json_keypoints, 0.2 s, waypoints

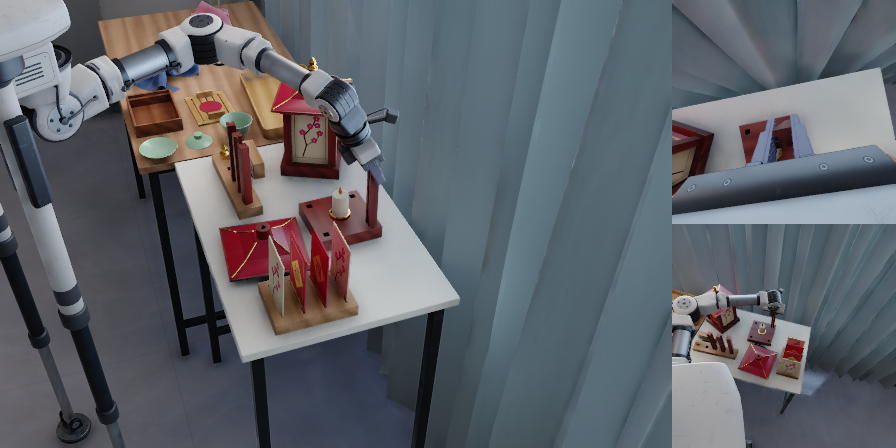R 728 -428 166, 39 -17 -91, -39 -92 0, 19. Camera -260 -1274 1090, 55 54 -63, 71 -71 1
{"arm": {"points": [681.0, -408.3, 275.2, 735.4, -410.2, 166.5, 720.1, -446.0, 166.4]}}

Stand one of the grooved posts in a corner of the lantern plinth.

{"arm": {"points": [683.0, -408.7, 261.6, 733.1, -418.6, 152.5, 725.1, -437.4, 152.4]}}
